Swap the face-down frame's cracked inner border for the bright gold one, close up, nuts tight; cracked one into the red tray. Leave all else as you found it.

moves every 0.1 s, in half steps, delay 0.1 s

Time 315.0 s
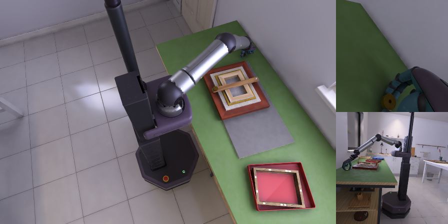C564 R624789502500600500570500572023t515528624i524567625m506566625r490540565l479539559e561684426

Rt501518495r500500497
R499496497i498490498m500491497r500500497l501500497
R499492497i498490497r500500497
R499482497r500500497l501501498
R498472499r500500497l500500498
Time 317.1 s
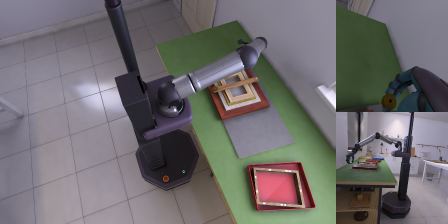C564 R626769480500600498521501598022t515529624i524566625m506565625r490543556l478542551e578675388

R511452369504404502500
R510456366504404502500
R508460365502404501500
R508466369501406503500
R507472380499412502500
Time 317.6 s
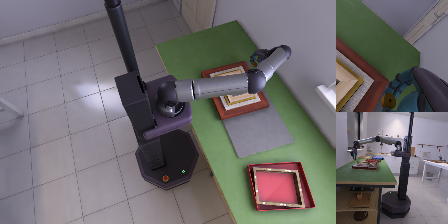C564 R628760452501600500453501588022t515529624i524566625m506565625r490543556l478542551e583683371

R504492403499430502500
R502510429499448502500
R499526457499470502500
R497532479
R497522492
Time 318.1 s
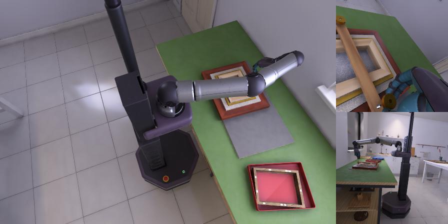C564 R629762438501600500425500566022t515529624i524566625m506565625r490543556l478542551e583689372

hold
hold
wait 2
R500502500
R503506499t500516495
R501508498
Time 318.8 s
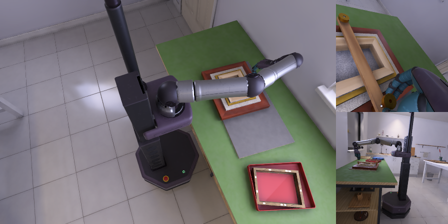C564 R629764438500600500425500566022t515529624i524566625m506565625r490543556l478542551e583690372

R501508498
R498510499
R498510499
R496510498
R496510498
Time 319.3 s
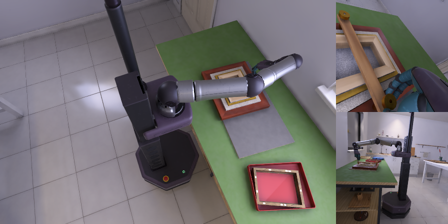C564 R629766438500600500425500566022t513529624i523566625m506565625r490543556l478542551e583691373

R498498499
Rt504517495i499492498
hold
hold
hold
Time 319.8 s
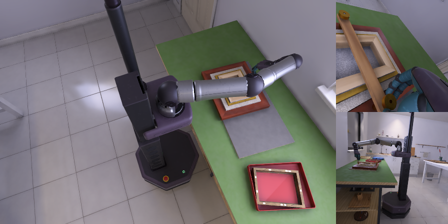C564 R629766438500600500425500566022t514529624i524566625m506565625r490543556l478542551e583691373

hold
R497492496
R497486496
hold
hold
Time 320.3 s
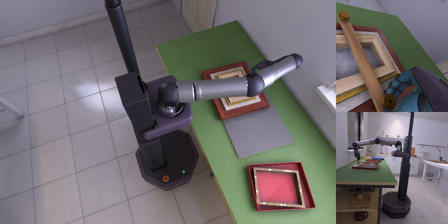C564 R629765438500600500425500566022t514529624i524566625m506565625r490543556l478542551e583690373

hold
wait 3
R497498501
hold
hold
R496498498
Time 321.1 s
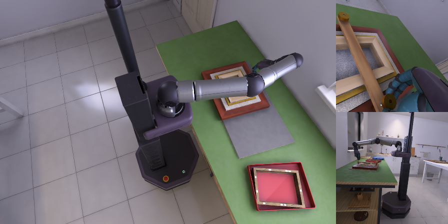C564 R629764438500600500425500566022t514529624i524566625m506565625r490543556l478542551e583690373

hold
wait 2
R498500499
R498502499
R496506498
R496508498
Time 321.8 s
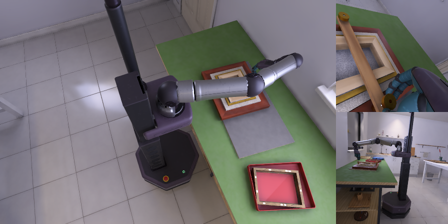C564 R629765438500600500425500566022t514529624i524566625m506565625r490543556l478542551e583690373

R496508498
R498510499
R498510499
R498510499
R498510499
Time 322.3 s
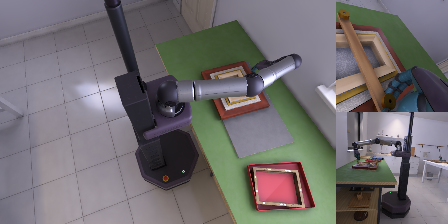C564 R629767438500600500425500566022t514529624i524566625m506565625r490543556l478542551e583692373

R498508499
hold
hold
R498502499500544500500
R498502499500588500500
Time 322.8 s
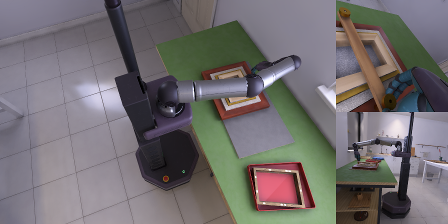C564 R629768438500600500425500566022t515528624i524566625m506565625r490543556l478542551e583691371

R497500496500622500500
R497500496502632501500
R496500498502630501500
R496502498502624501500
R496502500501610498500
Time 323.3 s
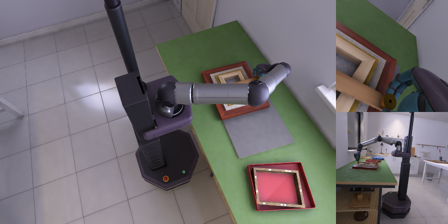C564 R629768438500600499503501600022t514528624i524565625m506564625r490543556l478542551e578671354

R497502501501596498500
R498502499501584498500
R498502499500574500500
R498502499498568499500
R498502499498562499500
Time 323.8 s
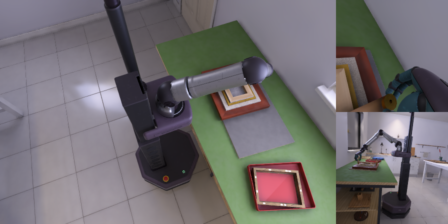C564 R629768438499600500565500576021t514528624i524565625m506564625r490543556l478542551e570651374

R498502499498560499500
R500502500498558499500
R500502500498556499500
R500502500498556499500
R501502498498554499500
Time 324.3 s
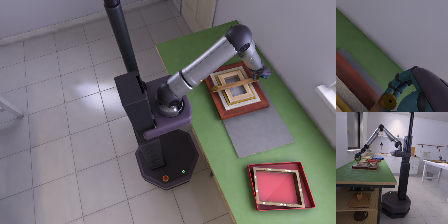C564 R629768438499600501591500541021t514528624i524565625m506564625r490543556l478542551e557645403

R500502500498554499500
R500502500498554499500
R500502500498554499500
R500502500497556501500
R500502500497558501500
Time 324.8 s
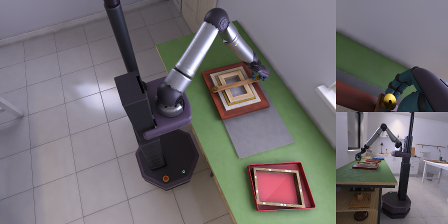C564 R629768438500600501600500502022t515528624i524565625m506564624r490543556l478542551e539654431

R500502500497564501500
R500502500498574499500
R500502500498592499500
R500502500497608501500
R499502502497622501500
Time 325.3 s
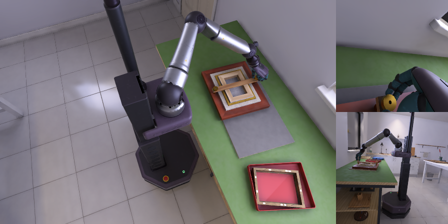C564 R629768438500600502586501448022t514527624i524564624m506563624r490543556l478542551e524679450

R499502502497630501500
R498502499496632500500
R498502499496630503500t507520495i499495499
R498502499498626504500
R498502499498614504500
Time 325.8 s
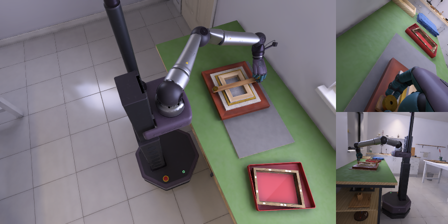C564 R629768438501600501507501400021t511528624i523564625m506565625r490543556l478542551e543696443

R497500496498578504500
Rt508518495i498493498m500490496
hold
hold
hold
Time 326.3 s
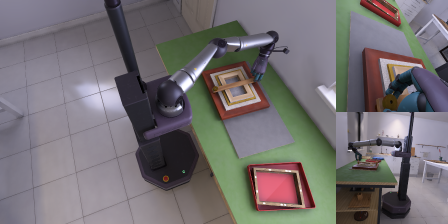C564 R629768438501600500464500407022t513528624i523565625m506565625r490543556l478542551e555699434

R499498497500500500500
hold
hold
hold
R499500497501494503500t505515496i499493498m500492497
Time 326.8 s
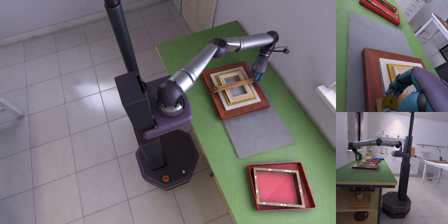C564 R629768438501600500464500407022t513528624i523565625m506565625r490543556l478542551e555699434

R499502497501484503500t502506499i500497499m500497499
R499502497501452503500t500499500i500501500m500501500
R499502497500418500500t500497500i500503500m500503500
R496500498500390500500t500496500i500505500m500504500
R494498499498376499500t501495500i500505500m500505500r500498504l500499503e368460574
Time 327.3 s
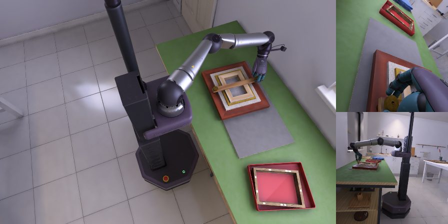C564 R630769438500600501502501400028t513525624i523568625m505568625r490543556l478542551e543694443

R492496498498370499500t501495499i501504500m501504500r500499503
R492496498498368499500t502498500r500498507l501498506
R494498499496370498500t501500500r500499504l500499503
R494500499496376498500r500500504l500500503
R494500499496392498500r500500502l500500502
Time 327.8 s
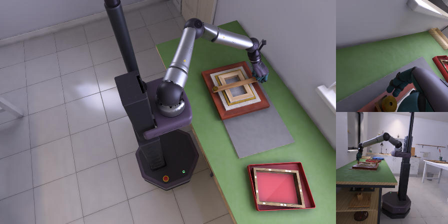C564 R629769438499600501582501443036t515521624i524572625m506572625r490541563l478540556e525678449

R494500499498408499500r500500502
R496500500501424498500
R497498501501434498500r500500502l501500501
R497496501501440498500r500499501
R497496501501444498500r500499501
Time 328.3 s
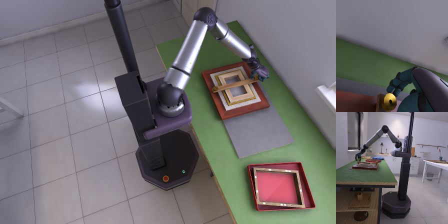C564 R629769438500600499600500498035t515521624i524572625m506572625r490541565l479540559e539655432

R497496501502446501500l500499501
R498496499502446501500
R500496500502446501500
R500496500503446499500
R498496499503446499500
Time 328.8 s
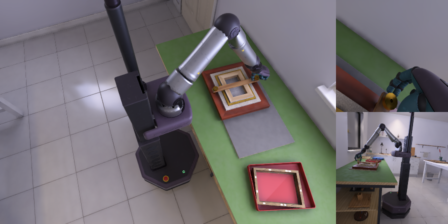C564 R628769438500600499593501537035t515521624i524572625m506572625r490540566l478539560e556646405

R499496497502444501500
R499496497502444501500
R499498497502442501500
R499498497504440502500
R499498497504436502500
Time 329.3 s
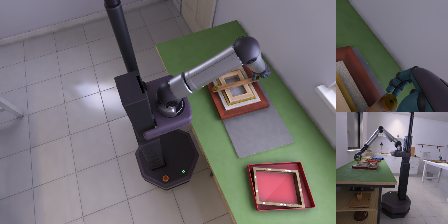C564 R628769438500600499569501573035t515521624i524572625m506572625r490540566l478539560e569650376

R502496496502432501500
R499498497502426501500
R499498497502414501500
R500500496502400501500
R500498496502386501500
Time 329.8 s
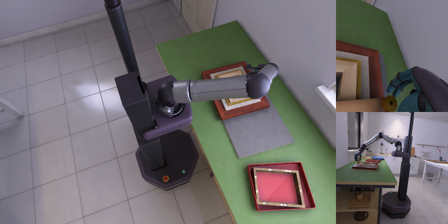C564 R628768438501600499517501599035t515521624i524572625m506572625r490540566l478539560e578671353

R498500495501376503500
R497500496501370503500
R495502497501368503500
R494502499501372503500
R493500501499384502500
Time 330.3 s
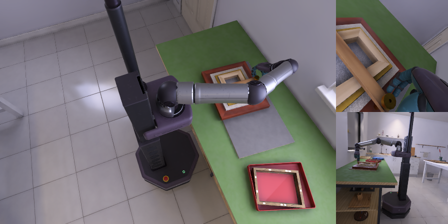C564 R629768438501600501430500572035t515521624i524572625m506572625r490540566l478539560e584692368

R491498500498420504500
R491498500
R494498499497486501500
hold
hold
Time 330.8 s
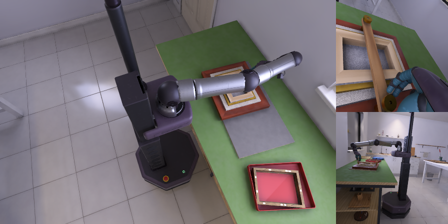C564 R628768438500600501410500543035t515521624i524572625m506572625r490540566l478539560e583697383

hold
hold
Rt500505500i500496500m500496500
hold
Ri500496500m500496500
Rt500499500i500496500m500496500
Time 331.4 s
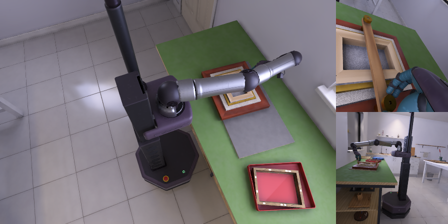C564 R628768438500600500410500543029t515525624i524568625m506569625r490540566l478539560e582697384

Ri500496500m500496500
Ri500496500m500496500
Ri500496500m500496500
Ri500501500m500496500
Rt501507499i499498499m500498499
Rt501514497i499495498m500495498r500500497l501500497
Rt501514497
Ri499494499m499494498r500500497
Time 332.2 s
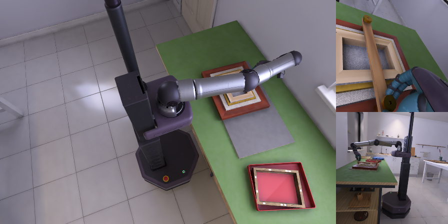C564 R628768438500600500410500543023t515526624i524564625m507564625r490540564l479539557e583697384

R497498496500522500500m499493497r500500497l501501497
R497500496500562500500i499493498
R499498497500600500500t501513497r500500497
R497498496500622500500m500494498r500500497l500500498
R497498496500630500500t501515496i499493498m500493497l500500498
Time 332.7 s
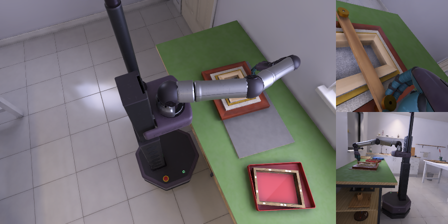C564 R628768438500600499439501579022t515526624i524564625m506563625r490540560l479540554e583689366

R497498496502632501500t502517496i499492498m500492497r500501497l500500498e474414393
R497498496503630499500t503518495l500501498
R497500496503622499500i499491498
R495500497501610498500t503517495r499501499
R495500497500594500500
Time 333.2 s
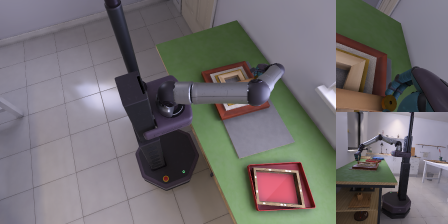C564 R628768438500600499526501596022t514527624i524563625m506564625r490541557l479541551e577668355

R495500497500582500500m500490496r499502499l500501499
R496500498500572500500
R497500496500566500500
R496500496498562499500
R496500496498560499500
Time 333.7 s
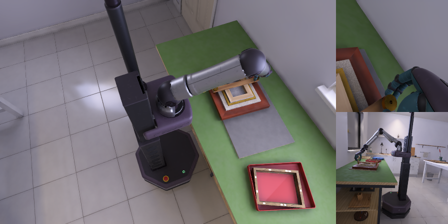C564 R628768438499600501573500569021t514528624i525564625m506565625r490543556l478542551e569649377

R495500497498558499500
R495500497498556499500
R497500496498556499500
R497500496498556499500t503515496i497490496
R495500497497554501500
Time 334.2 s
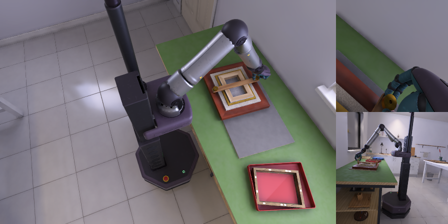C564 R629768438500600501594500533022t515528624i524564625m506564625r490543556l478542551e555645407

R495500497497554501500
R496500498497554501500
R496500498498556499500
R496500498498558499500
R496500498498562499500
